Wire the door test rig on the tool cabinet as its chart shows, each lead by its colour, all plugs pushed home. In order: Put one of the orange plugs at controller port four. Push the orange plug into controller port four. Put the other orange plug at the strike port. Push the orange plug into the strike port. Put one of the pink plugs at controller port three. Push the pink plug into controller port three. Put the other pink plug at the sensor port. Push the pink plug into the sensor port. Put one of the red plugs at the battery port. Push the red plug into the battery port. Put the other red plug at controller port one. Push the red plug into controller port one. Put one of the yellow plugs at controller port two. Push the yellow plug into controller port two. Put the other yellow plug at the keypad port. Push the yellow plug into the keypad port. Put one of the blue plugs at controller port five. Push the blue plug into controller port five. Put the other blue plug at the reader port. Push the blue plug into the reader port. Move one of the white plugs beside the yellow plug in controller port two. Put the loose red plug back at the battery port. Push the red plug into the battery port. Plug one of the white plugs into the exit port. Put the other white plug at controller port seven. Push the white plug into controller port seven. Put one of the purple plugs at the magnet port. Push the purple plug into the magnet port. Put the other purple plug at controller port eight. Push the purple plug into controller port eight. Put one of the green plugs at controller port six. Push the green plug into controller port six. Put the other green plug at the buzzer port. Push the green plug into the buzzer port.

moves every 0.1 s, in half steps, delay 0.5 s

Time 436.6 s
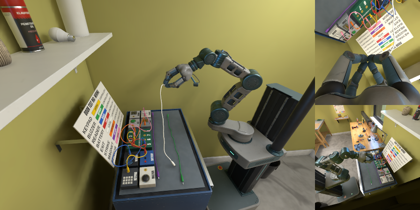C533 R513592443419558492443419488008t500487655i512500656m500513656r488500656e629582437

hold
hold
hold
R500500500
hold
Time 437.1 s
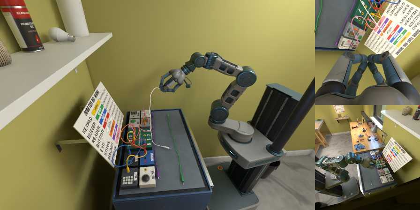C533 R508602451424565493435426517008t500487655i512500656m500513656r488500656e623579441

R493504498498502501500
R482510495494504502500
R460518490488508503500
R440528486483514507500
R424538480479516508500
R417542478476518509500
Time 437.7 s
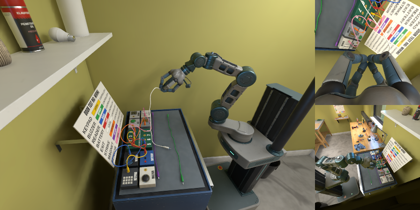C533 R507602451424565493435426517008t500487655i512500656m500513656r488500656e623579442

R414544481476518509500
R414544481476518509500
R415544478476516509500
R419546479477514508500
R422550482481512507500
